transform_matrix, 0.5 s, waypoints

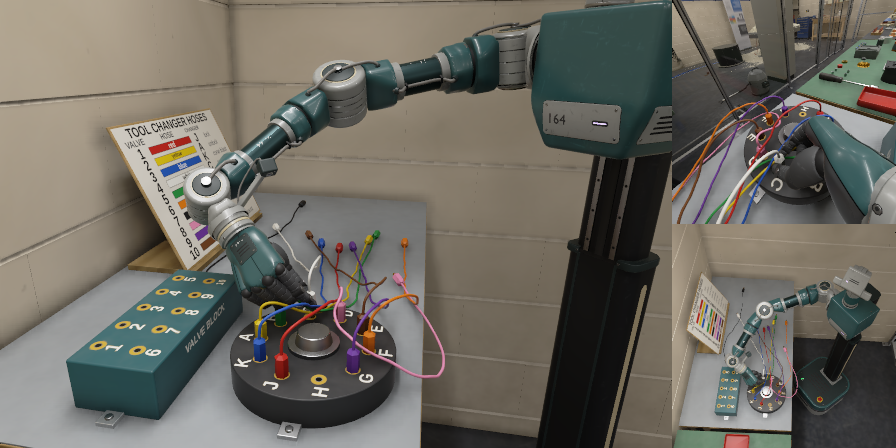R 547 -68 74, -64 20 -75, 30 95 -1, 3, tips 16 33 125, 16 57 126, 7 45 62, -11 43 55, -22 42 51. Base. Camera 808 504 404, -45 -83 -32, -88 47 1
matrix: -0.710 0.300 -0.637 0.547 0.227 0.954 0.196 -0.068 0.667 -0.006 -0.745 0.074; gripper: 0.003; thumb: 0.016 0.033 0.125; index: 0.016 0.057 0.126; middle: 0.007 0.045 0.062; ring: -0.011 0.043 0.055; little: -0.022 0.042 0.051
base: 0.000 0.000 0.000

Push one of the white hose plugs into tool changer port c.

matrix: -0.705 0.299 -0.643 0.547 0.229 0.954 0.193 -0.068 0.671 -0.011 -0.742 0.084; gripper: 0.000; thumb: 0.019 0.063 0.112; index: 0.022 0.027 0.111; ring: -0.010 0.043 0.056; little: -0.021 0.042 0.051
